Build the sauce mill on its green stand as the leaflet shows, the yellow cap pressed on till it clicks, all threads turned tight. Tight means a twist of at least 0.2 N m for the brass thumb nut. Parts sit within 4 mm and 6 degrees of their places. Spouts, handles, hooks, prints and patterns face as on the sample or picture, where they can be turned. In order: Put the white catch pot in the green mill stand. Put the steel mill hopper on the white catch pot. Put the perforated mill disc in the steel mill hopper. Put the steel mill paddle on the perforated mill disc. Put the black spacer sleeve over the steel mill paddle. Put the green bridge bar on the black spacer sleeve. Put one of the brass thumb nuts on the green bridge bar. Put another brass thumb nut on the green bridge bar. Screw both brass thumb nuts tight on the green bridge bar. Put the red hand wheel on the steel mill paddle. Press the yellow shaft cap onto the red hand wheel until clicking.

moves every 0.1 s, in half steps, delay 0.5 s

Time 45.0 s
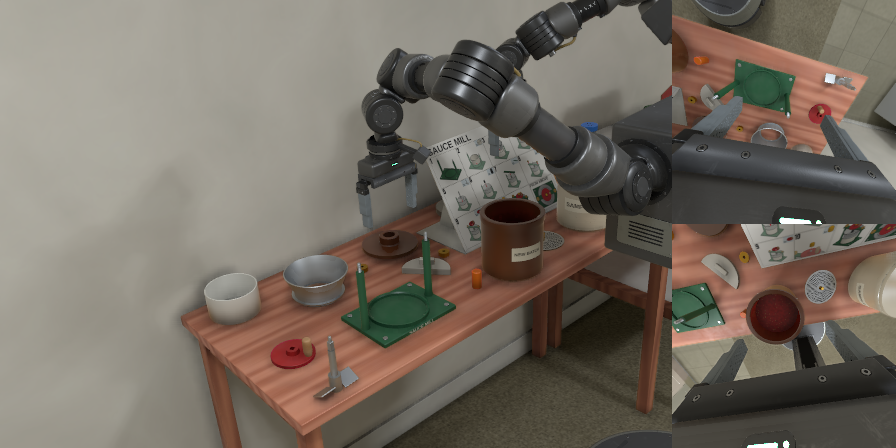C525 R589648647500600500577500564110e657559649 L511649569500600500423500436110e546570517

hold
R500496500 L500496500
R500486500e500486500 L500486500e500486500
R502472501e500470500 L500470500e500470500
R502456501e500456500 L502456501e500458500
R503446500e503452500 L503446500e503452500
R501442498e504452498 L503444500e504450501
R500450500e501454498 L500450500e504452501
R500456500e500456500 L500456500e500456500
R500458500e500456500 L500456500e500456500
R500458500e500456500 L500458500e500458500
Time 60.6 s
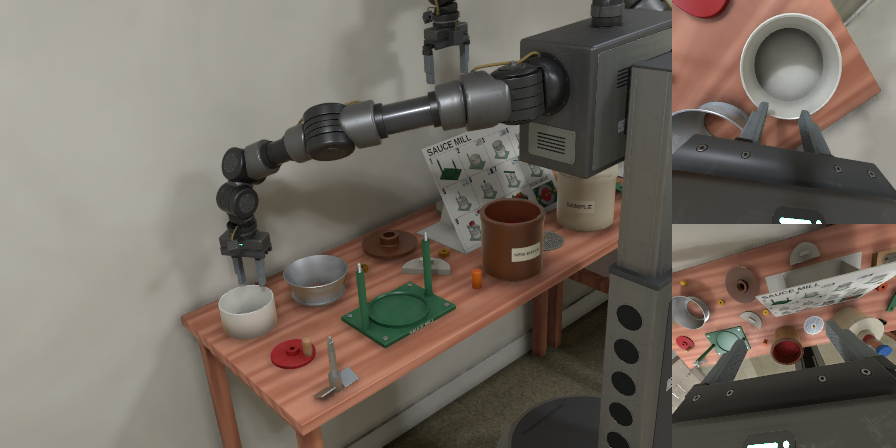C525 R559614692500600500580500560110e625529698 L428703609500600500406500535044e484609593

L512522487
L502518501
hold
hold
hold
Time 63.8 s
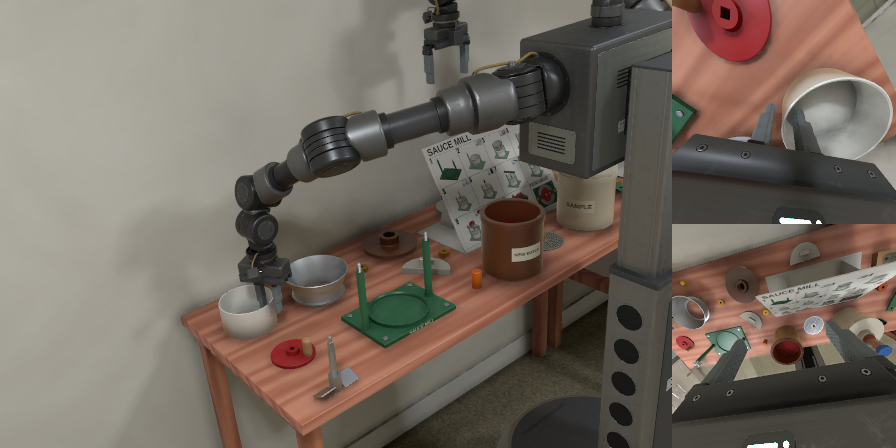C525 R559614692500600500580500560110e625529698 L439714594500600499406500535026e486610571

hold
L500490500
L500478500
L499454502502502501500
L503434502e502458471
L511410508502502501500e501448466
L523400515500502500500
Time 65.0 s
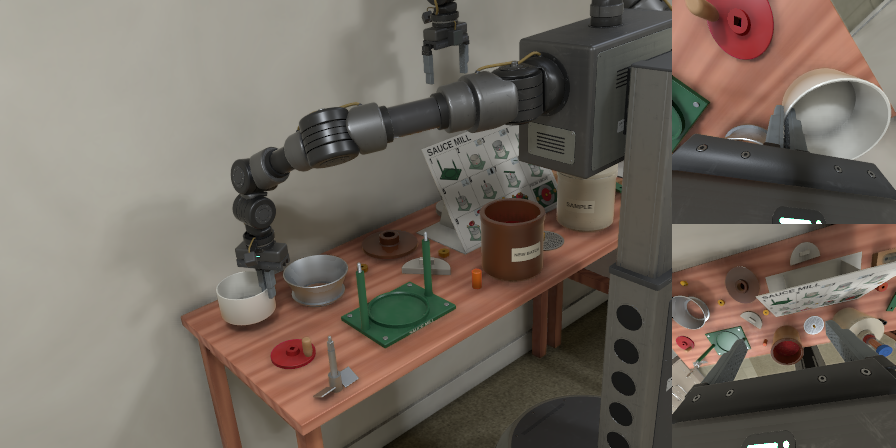C525 R558614692500600500580500560110e625529698 L439704594500600500406500535004e486602566

L578442557e502468504
L580442556e500462513
L579444555501502498500e499456517
L579442558501504498500e498454526
L578442557e499448532
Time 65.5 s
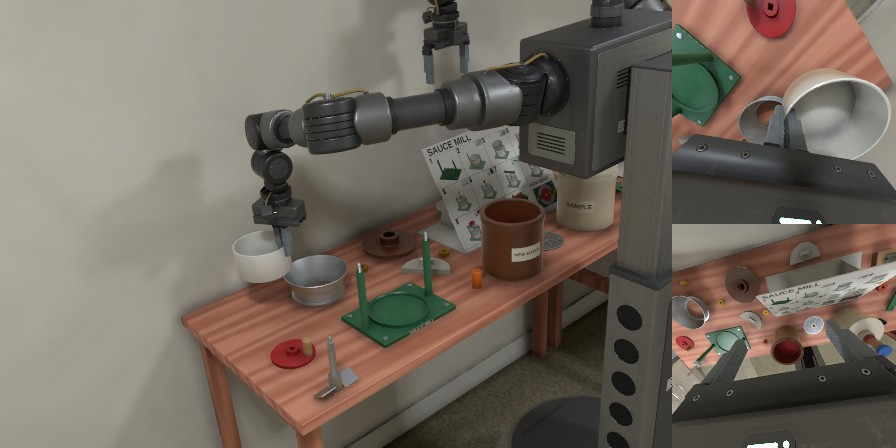C525 R559614692500600500580500560110e625529698 L451682602500600499407500538004e488594558

L568450549500502500500e499456532
L557456541500502500500e500462530
L541470529e500474523
L527480518502502501500e502480514
L514490508e502488504
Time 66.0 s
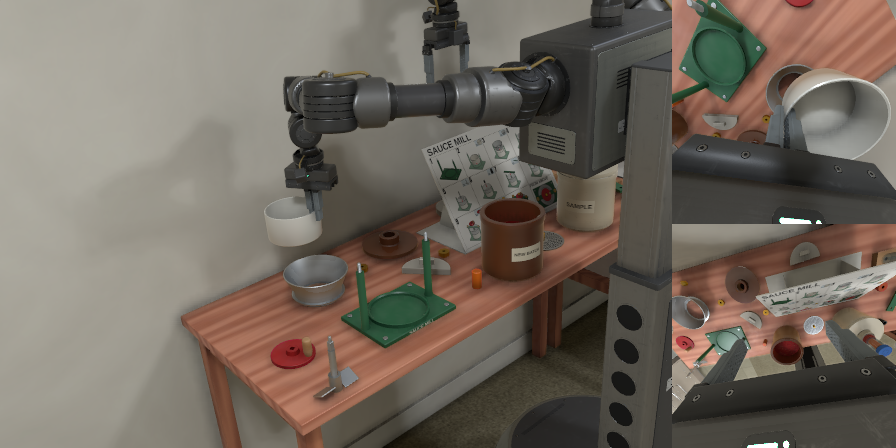C525 R559613692500600500580500560110e625529698 L472667617500600500408500540004e488584561

hold
hold
hold
hold
B493500501
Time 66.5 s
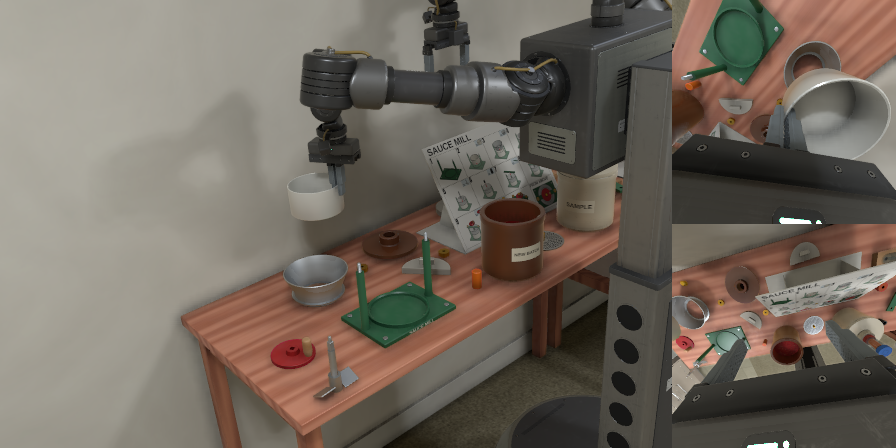C525 R559614692500600500580500560110e625529698 L485657626500600500409500541004e488576567

B480500502
L502496497 B465500504
B453500505
B445500507
B438499508
B437499508
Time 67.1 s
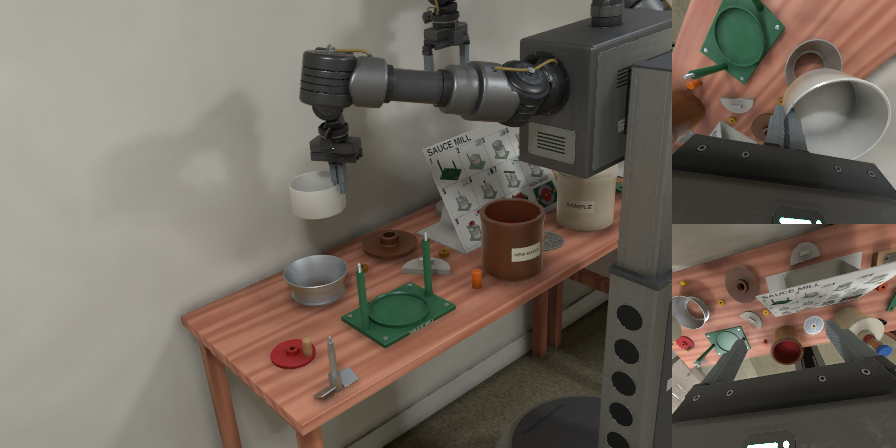C525 R559614692500600500580500561110e625529698 L486657626500600500409500542004e489575567

B439500506
B446500503
B454500505
B467500505
B480500502
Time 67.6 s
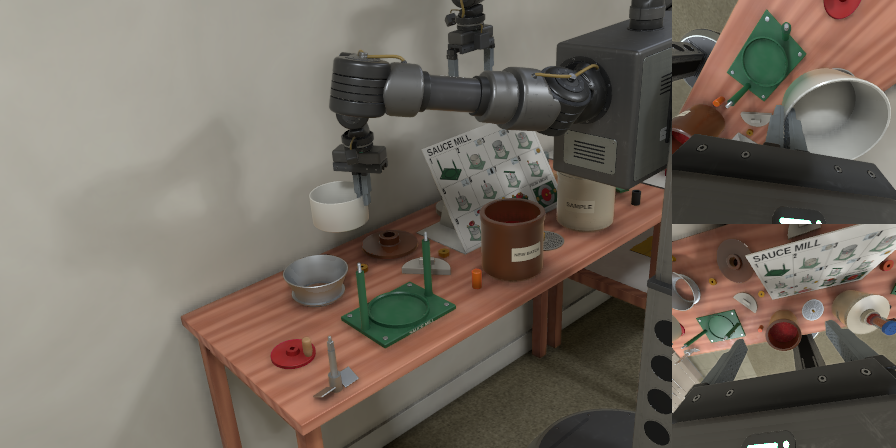C525 R571613674500600500579500562110e638529678 L499657606500600500409500540004e504575544

hold
hold
hold
hold
hold
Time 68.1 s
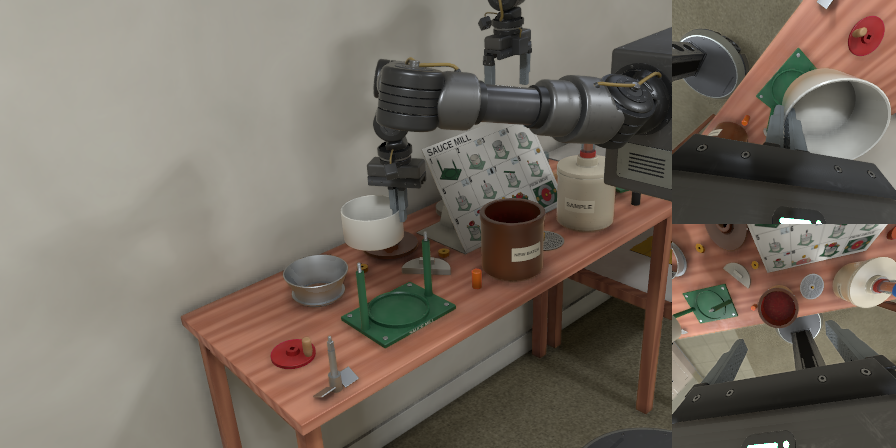C525 R589613648500600500577500563110e653529657 L518657579500600500408500538004e522575521

hold
hold
hold
hold
hold
